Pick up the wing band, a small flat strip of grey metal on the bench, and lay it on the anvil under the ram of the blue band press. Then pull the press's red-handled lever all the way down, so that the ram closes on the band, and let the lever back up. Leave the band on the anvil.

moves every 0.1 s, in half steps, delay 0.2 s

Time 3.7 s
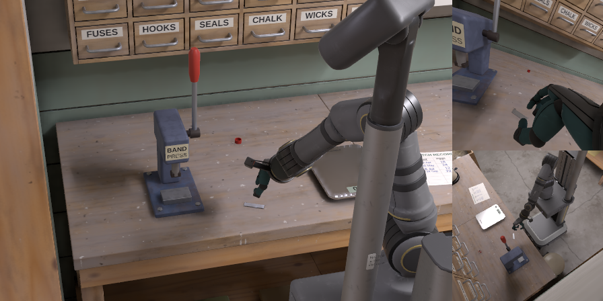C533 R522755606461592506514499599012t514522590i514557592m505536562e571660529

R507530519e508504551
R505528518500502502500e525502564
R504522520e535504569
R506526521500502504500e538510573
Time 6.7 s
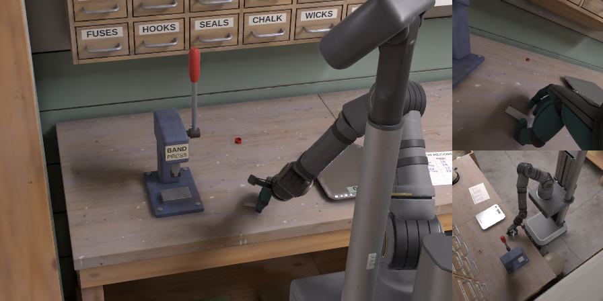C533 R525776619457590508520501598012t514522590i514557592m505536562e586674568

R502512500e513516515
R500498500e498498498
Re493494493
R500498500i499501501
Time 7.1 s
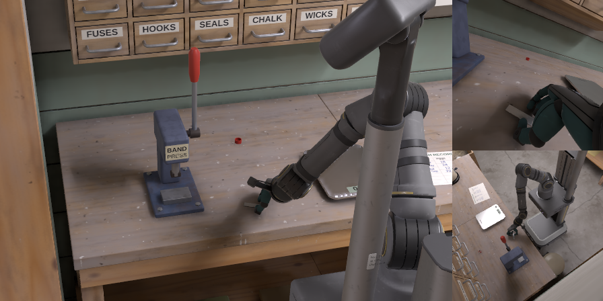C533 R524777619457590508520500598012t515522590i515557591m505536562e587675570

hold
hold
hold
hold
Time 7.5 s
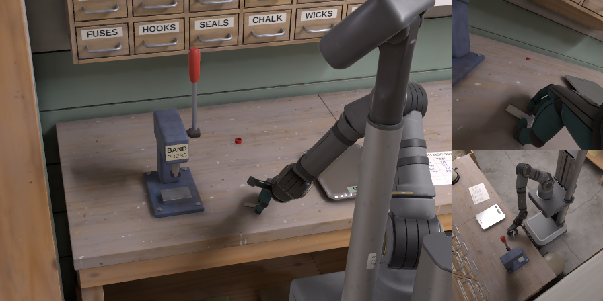C533 R524777619457590508519500598012t514522590i514557592m505536562e586674569

Rt500503500i500497500e509506507
R502502502t500505500i500495500
hold
Ri500495500
Ri501495500
Rt500501500i501495500
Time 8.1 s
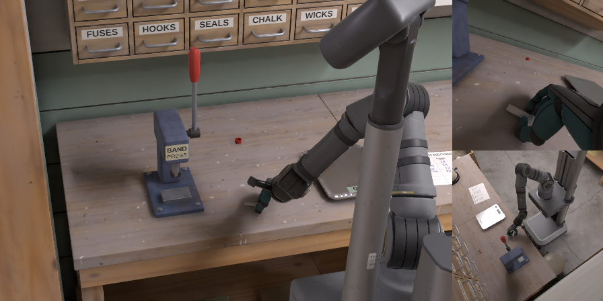C533 R525777619457590508520500598006t515526590i515553592m505536562e587675570

R500500500t500502500i501495500
Rt500499500i500499500
Rt500501499i500497498m500500499
Rt500502498m500500497
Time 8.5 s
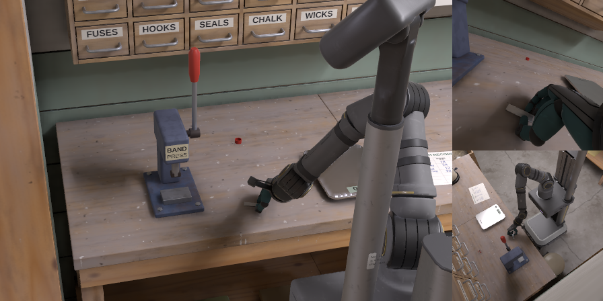C533 R525777619457590508520500598004t515527591i516549592m505536562e588675570

Rt500504498i500496498
R502492500t500503499i500497499m500500497
R502486500m500500497e509494493
R500476500e513490491
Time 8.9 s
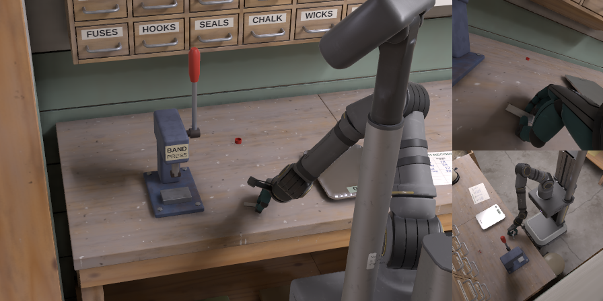C533 R525777619457590508520501598004t515526590i515549591m505536559e587675570

R500472500e513488489
R500466502e508480481
R502464502
R502472502
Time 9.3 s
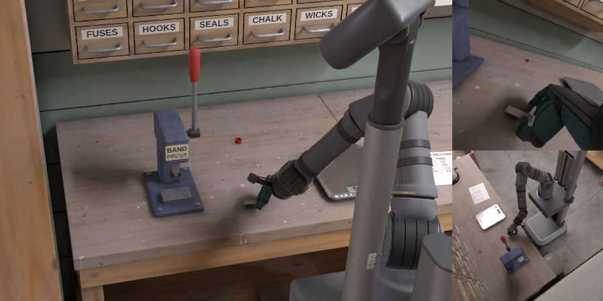C533 R525773619457590508520500598004t515526590i515548592m505536557e589673568

hold
hold
R500500500
hold
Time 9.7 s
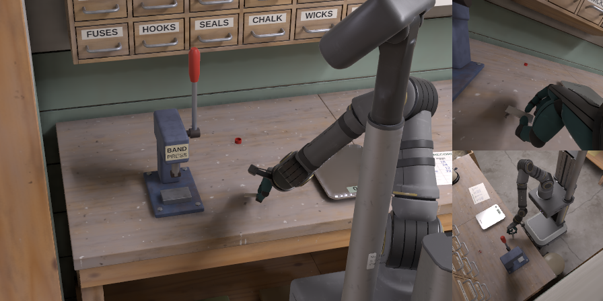C533 R525769619457590508520501598004t515526590i515548592m505536557e590670565

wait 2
R475494508500490500500
R447490514500480500500
R416484521500470500500
R400482524500466500500
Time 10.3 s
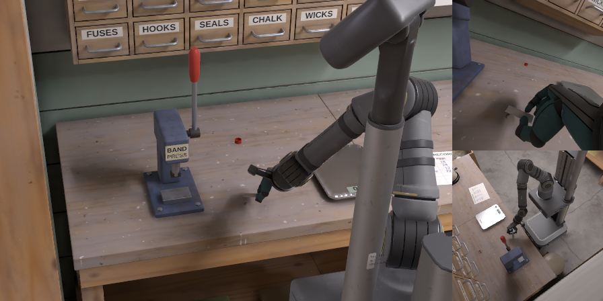C533 R522768620457590507517500599004t514526590i515548592m505536557e588671566

R392480523500464502500
R390480521500464502500
R388486515502466502500t501504499
R389494505502468500500m500501499
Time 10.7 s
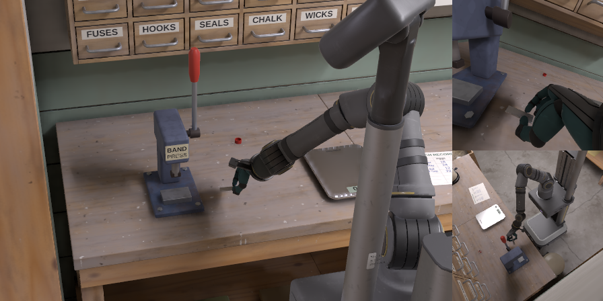C533 R505766623456590498496501600004t514526590i515548592m505536557e582676570

R402504494502476500500t501505498i501496498
R419510487500484500500m500501498
R439512485t500505498
R455512488t500504499
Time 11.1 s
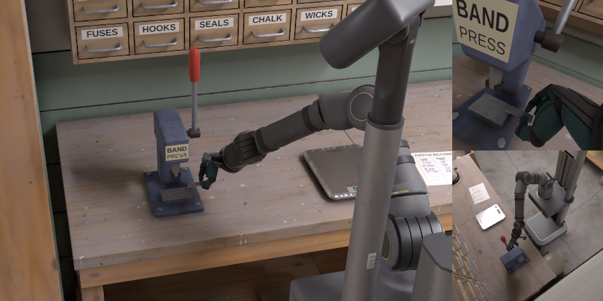C533 R486765624458590490478500598004t515526591i515549592m505537556e573683574

R471510492t500503499i500497499m500499501
R482510495
R490508497m500500502
R496508500m500500501
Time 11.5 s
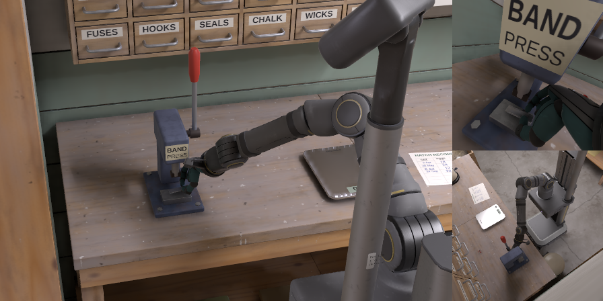C533 R478767621458590489476501597004t515526591i515548592m505537555e569687575

R500508502
R502506500
R502504500
hold
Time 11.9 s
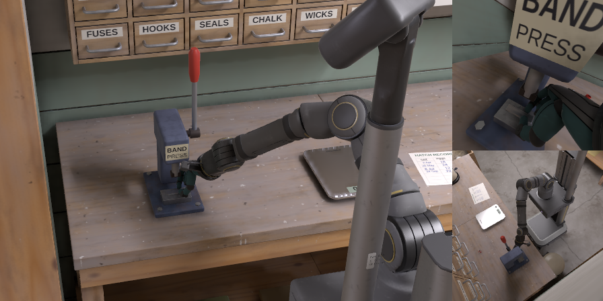C533 R477769621458590489476501597004t515526591i515548592m505537557e568688575

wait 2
Rt500502499i500498499
Rt500501500i500500501
Rt500499500i500501500
Rt500498500i500502500
Rt500497500i500503500
Rt499496500i499504500
Rt499495500i499505500
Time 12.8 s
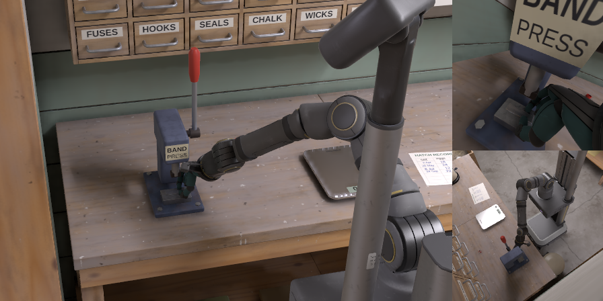C533 R477769621458590489477500597006t515525590i515549592m505537557e568688575

Rt499495500i499505500
R506496502t500496501i499504501
R514492505
R529484508500500502500t500502500i500501500m500500506
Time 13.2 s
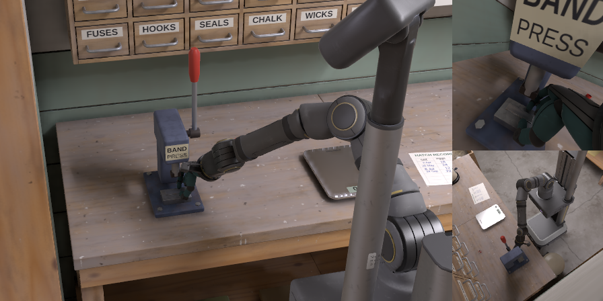C533 R477769621458590489476500597013t514520590i515554591m505537557e568688575

R549478514500498506500i501497498m500500505
R570466522499496510500t500504499i501495498m500500501
R588454529497494514500t500502500i500500501m500500502e577456490
R592434531494492520500t499500500i499503501e587458485
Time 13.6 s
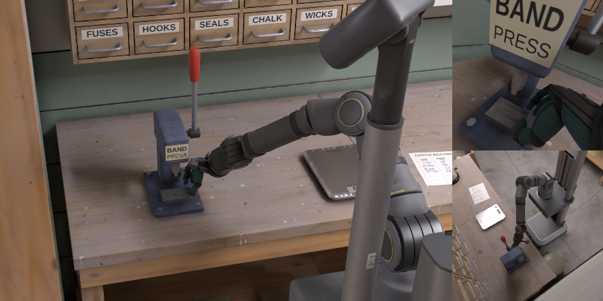C533 R484766623455589489476500597010t515522590i515553591m505537561e573684575

R582420531494490526500t499495501i499508501m500500502e612480499
R558404529493488532500t499491502i499511500e637522521
R534390525495486536500t499490501i499511500e647564540
R518380526493484538500t499493500e631590541
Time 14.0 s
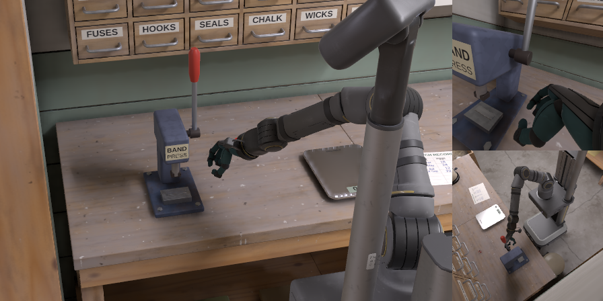C533 R498753628444581484470499596017t514518591i514560592m505536562e592679574

R506374523495484540500t499497499e599600536
R500376522493484540500t500499499
R496378520493484540500
R496382520493484540500
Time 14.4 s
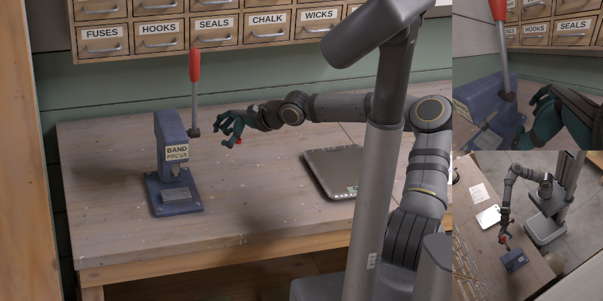C533 R499731632429566475462494592027t513512591i513567592m505536562e611695581

R494382520493484540500
R493384517493484540500
R493382517493484540500
R493390517493486538500e462542519
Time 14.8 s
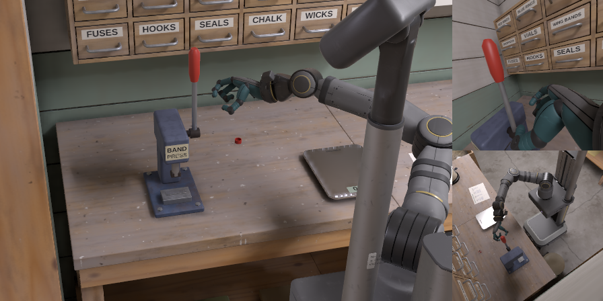C533 R498709635419547465456488589027t513512591i513567592m505536562e612707585

R495402516493488532500e454532518
R495420514494490526500e461522511
R497438510496492520500
R498458506497494514500
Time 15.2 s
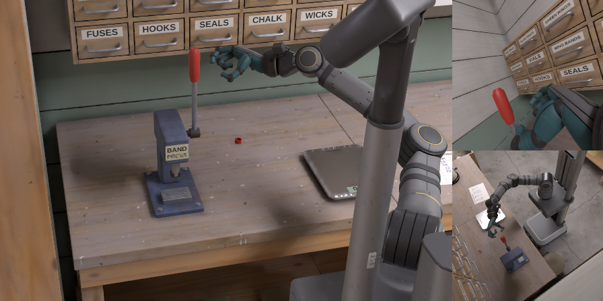C533 R497690638414528457451483586027t513512591i513567592m505536562e605713588

hold
R500494500500498504500
hold
hold
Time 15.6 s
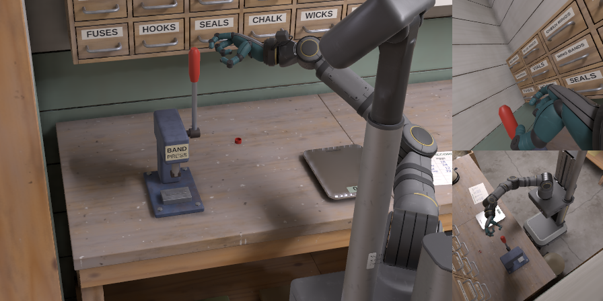C533 R496685638414523454450481584027t513512591i513567592m505536562e602713588

R500498500
Rt500499501i500501501m500500501
Rt501496506i500506507m499501509
Rt501489512i501514513m499508527
Rt501483511i503517510m498532539
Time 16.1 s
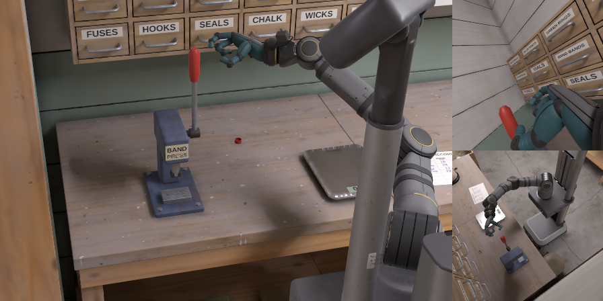C533 R496685638414522454450480584030t513511593i513569594m505536565e602714588

Rt499482506i504512505m499550531
Ri502505501m499544515
Rt499495500i502503500m500523502
Rm500509500
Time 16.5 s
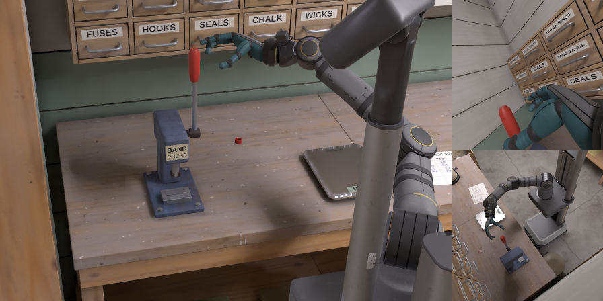C533 R496685638414522454450480584081t513491604i516588605m503580606e602714588

Rm500504500
R493502493t500505501i500494501m500494500
R475506484t500511501i500489501m500489500
R454510472t500513500i500489500m500489499
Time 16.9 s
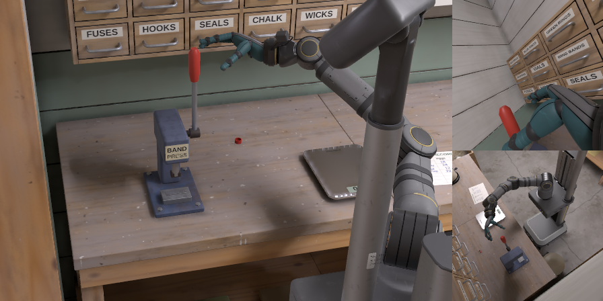C533 R496685638414522454450480584081t513491604i517586605m503588606e602714588

R439514465t500512500m500489500
R443514461t499512500i500493499m500488500
R463512465t499506500i500496500m500495500
R485508465502500500500t500505500i500495500m500495500
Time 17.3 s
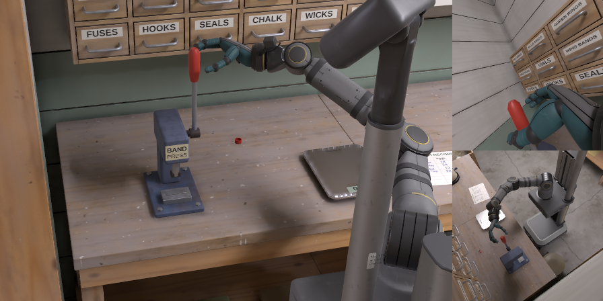C533 R487687633414522454450480584054t513506604i517574605m503572605e599713589

R503508462506500502500t501500500i500499500m500499500
R514508455512500503500t501508500i500495500m500496500
R519510441518500505500t500501500i501500500m500499500
R522516426526500506500t500506500i500494500m500498500
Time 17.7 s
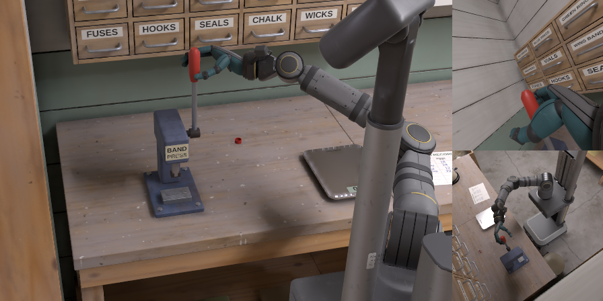C533 R485689626414523455450477584046t513511605i517571605m503568605e603712588

R527526410533500509500t499498500i500496500m500500499
R530540400537500511500m500501500
R530554398539498511500t500497500i500496500m500501500
R528566404539498511500
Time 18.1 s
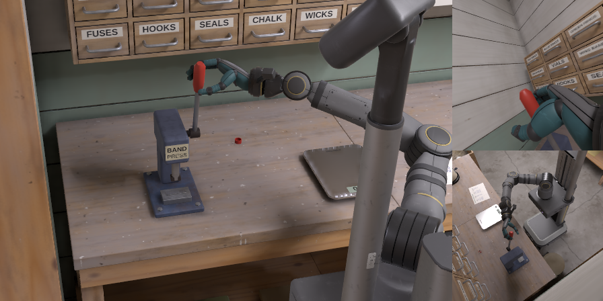C533 R489693612412527460453460578043t513513605i518570605m503567605e615712585

R525576412539498511500i499495500m500499500
R522580424537498511500e537526483
R517580437533498509500i499494500e529536488
R514574453530498506500m500498500
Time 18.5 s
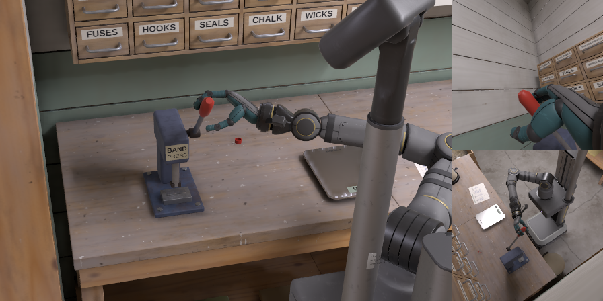C533 R494706596410529467456439566045t513512605i518569605m503569605e624715581

R511564467524500506500i499494500
R508554477520500504500
R505542484514500503500i499494500m500497500
R503534490510500503500m500497499
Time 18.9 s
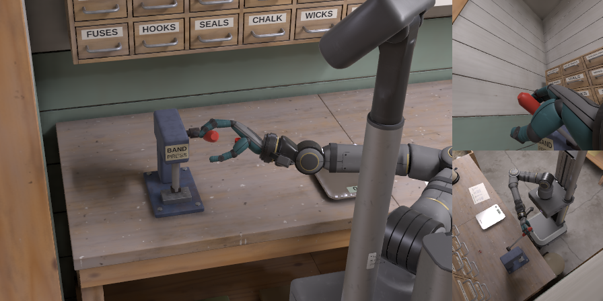C533 R495717589409530472459427555044t513512605i518568605m503569606e626722579

R502526494508500503500
R502522496i500493499m500496499
Ri500489499m500494499
Ri499486499m500492499
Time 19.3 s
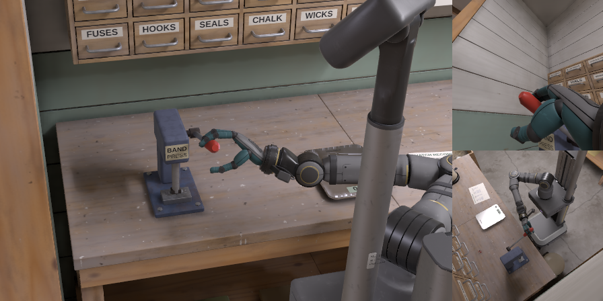C533 R496721588408530473460423550049t513512605i518574605m504572605e627726579

Ri499484500m499490499
Ri499483500m499489499
Ri499482500m499488499
R500502504494500498500i499481499
R499484512488500495500i498480499m500487498
R494458524479500492500i498480499
